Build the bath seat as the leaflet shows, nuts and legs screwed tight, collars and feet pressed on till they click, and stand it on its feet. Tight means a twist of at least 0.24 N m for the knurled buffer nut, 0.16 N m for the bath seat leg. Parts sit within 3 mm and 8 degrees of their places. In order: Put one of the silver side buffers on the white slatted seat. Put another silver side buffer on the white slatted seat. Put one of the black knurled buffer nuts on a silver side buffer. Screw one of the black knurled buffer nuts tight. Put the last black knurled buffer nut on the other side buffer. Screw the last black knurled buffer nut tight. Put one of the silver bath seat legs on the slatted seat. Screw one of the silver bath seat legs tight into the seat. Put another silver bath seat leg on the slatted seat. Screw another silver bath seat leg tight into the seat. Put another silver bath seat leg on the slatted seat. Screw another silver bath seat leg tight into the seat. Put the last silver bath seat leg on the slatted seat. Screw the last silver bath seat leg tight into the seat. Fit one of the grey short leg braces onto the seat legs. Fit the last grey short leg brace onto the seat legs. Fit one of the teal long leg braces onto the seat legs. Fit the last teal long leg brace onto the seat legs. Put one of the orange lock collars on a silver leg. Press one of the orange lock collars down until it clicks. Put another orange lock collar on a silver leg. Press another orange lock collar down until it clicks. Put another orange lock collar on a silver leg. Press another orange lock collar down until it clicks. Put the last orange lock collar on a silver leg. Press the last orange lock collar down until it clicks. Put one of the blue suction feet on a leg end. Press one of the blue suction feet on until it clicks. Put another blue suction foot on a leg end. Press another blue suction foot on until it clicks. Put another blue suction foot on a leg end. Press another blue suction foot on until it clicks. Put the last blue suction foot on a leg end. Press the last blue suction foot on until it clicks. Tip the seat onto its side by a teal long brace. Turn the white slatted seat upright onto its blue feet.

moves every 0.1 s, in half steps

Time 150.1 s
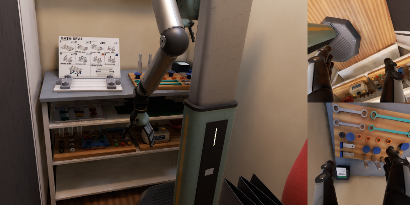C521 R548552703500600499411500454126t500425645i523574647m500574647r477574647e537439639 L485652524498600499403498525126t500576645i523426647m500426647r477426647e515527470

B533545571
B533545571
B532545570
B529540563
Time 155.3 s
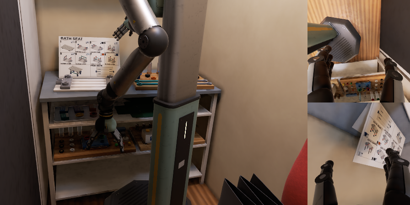C521 R448552717453579540441506420126t500425645i523574647m500574647r477574647e477524619 L452652503499600498401498488126t500576645i523426647m500426647r477426647e499527463

hold
hold
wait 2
R504496497
hold
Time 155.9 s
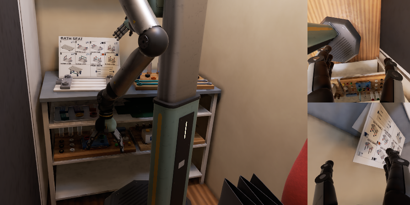C521 R448552717453579540441505420126t500425645i523574647m500574647r477574647e477524619 L452652503498600498401498488126t500576645i523426647m500426647r477426647e500527463

hold
hold
hold
R503492504504496499500
R506482513513490494500e509508503
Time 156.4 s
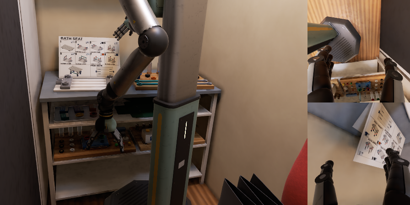C521 R448551718453578541443508418126t500425645i523574647m500574647r477574647e477524619 L452652503499600498401498488126t500576645i523426647m500426647r477426647e500527463

R509472521522482486500e519516507
R508460527531472479500e528520512
R505448530540462472500e536524513
R498442525547452464500e545528513
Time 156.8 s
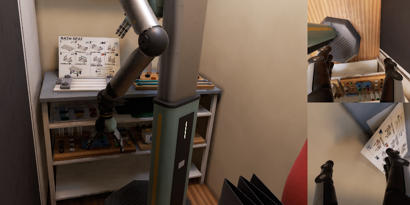C521 R449541724456575550468539414126t500425645i523574647m500574647r477574647e484528622 L452652503499600498401498488126t500576645i523426647m500426647r477426647e500527463

R486444512550442456500e553532514
R471448496553434449500e559532513
R458460474554428443500e564534510
R448480451551424439500e568532508
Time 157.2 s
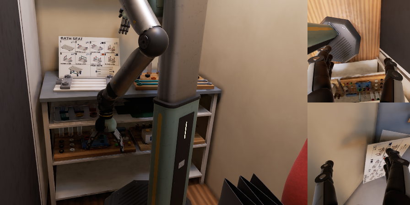C521 R442532722459571557532570436126t500425645i523574647m500574647r477574647e498535627 L452652503498600498401498488126t500576645i523426647m500426647r477426647e500527463

R443504430547418434500e572528505
R444530410542416433500e573526501
R454552396536418434500e571522499
R466570386531420437500e568520498
